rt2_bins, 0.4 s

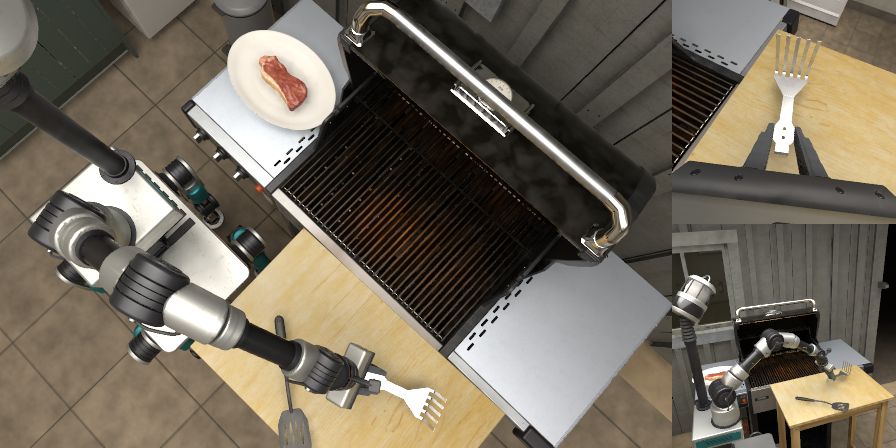R 728 216 59, 47 20 -86, 33 -94 -3, 36. Camera 554 247 1248, -13 15 -98, 72 70 1

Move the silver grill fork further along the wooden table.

0 133 132 113 128 128 127 255
